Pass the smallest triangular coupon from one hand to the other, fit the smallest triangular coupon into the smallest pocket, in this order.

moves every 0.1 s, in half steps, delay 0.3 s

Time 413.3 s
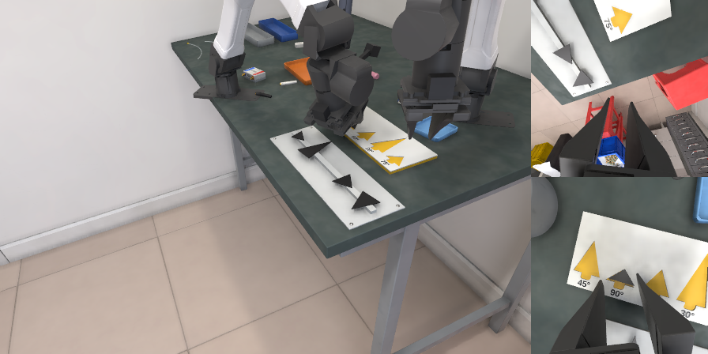C537 R544604435528593522576492436045 L553583374498599489599501483027

R494506502499476506500
R496506501500486503500
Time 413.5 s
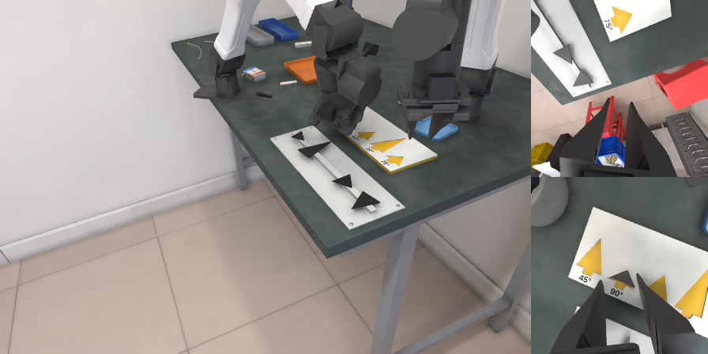C537 R544604435523594525584493446045 L553583374498599489599501483027

R498506501
hold
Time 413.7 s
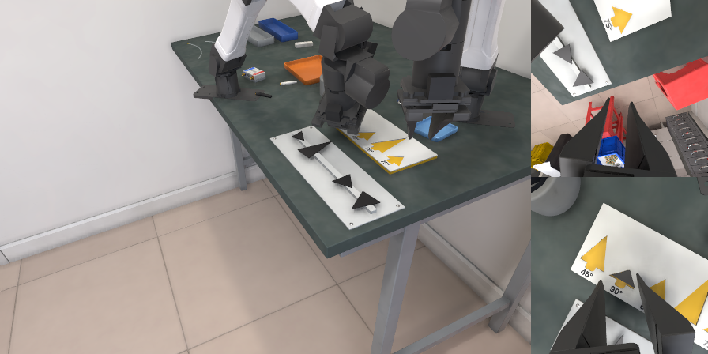C537 R543604435519594527590495456045 L553583374498599489599501483027

hold
R500516500502500503500
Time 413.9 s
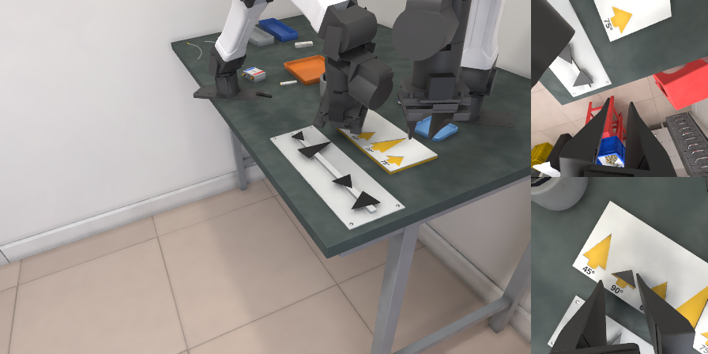C537 R543604435517595528592495460045 L553583374498599489599501483027

R499526498
R500526497502500503500
R502520499
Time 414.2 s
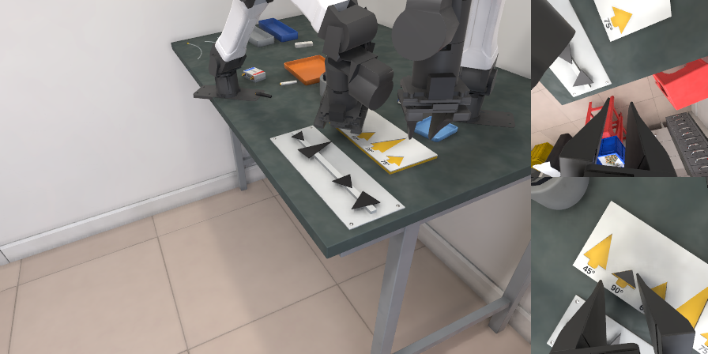C537 R543604436517595528592495461045 L553583374498599489599501483027

hold
R499510498501500502500
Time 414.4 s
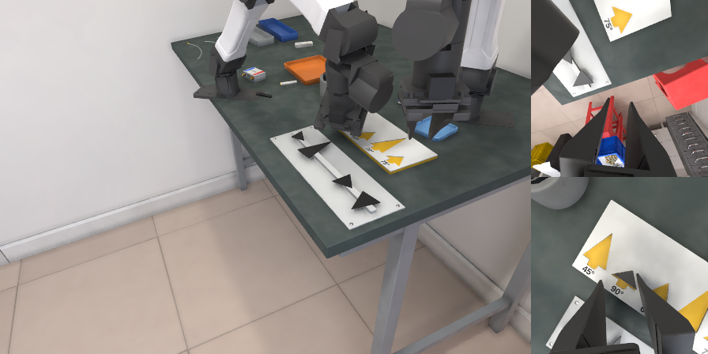C537 R542606435516594529592496460045 L553583374498599489599501483027

hold
hold
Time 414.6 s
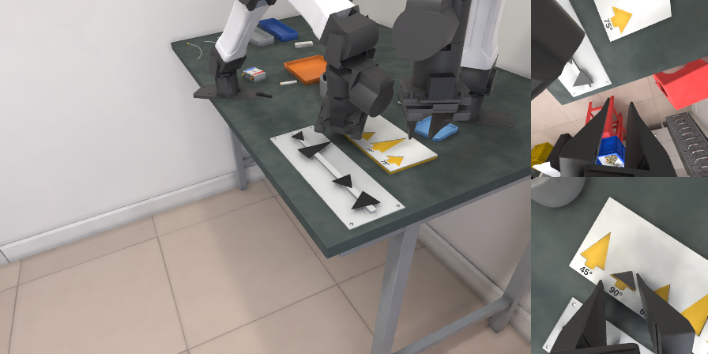C537 R543607435516594529592496460045 L553583374498599489599501483027

R498510501498498504500
R498510501497496505497
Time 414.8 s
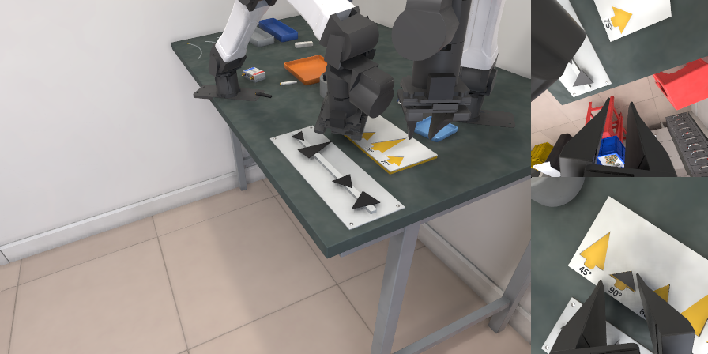C537 R543607435516594529592496460045 L553583374498599489599501483027

R498510501
R498508501498498504497
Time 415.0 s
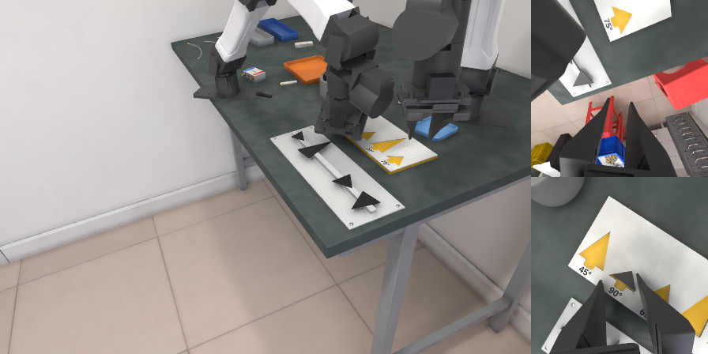C537 R543607435516594529592497460045 L553583374498599489599501483027

hold
R497510502500498503497
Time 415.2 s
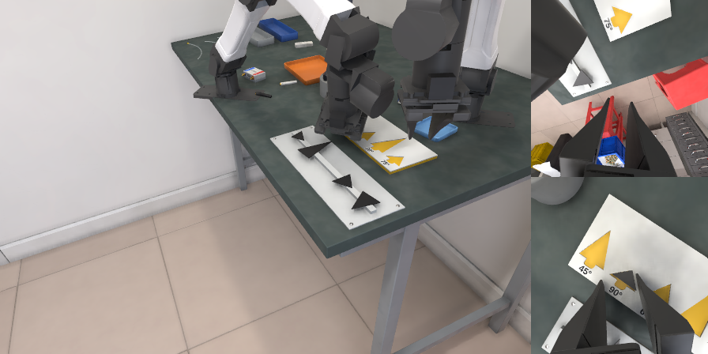C537 R543608435515595528592497461042 L553583374498599489599501483027

hold
R497508502498498504497
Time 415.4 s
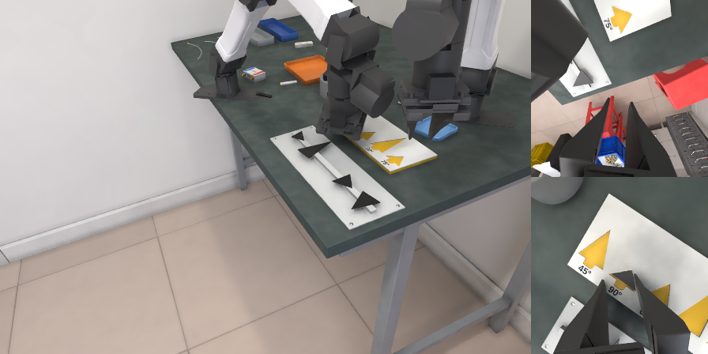C537 R543608435515595528592497461039 L553583374498599489599501483027

hold
R497508502500498503497
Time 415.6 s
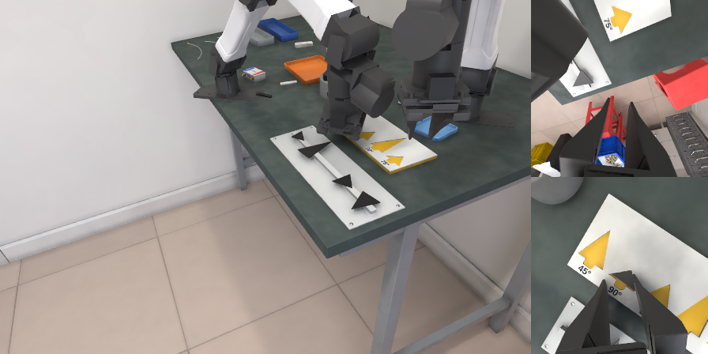C537 R543608435515595528592497461036 L553583374498599489599501483027

hold
hold
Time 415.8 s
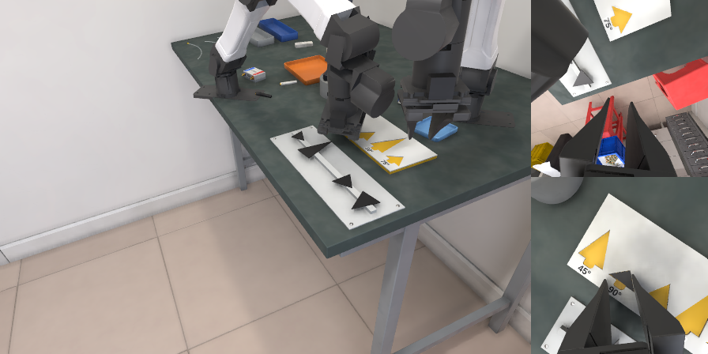C537 R543608435515595528592497461033 L553583374498599489599501483027

R484488500
R471466492497500500500
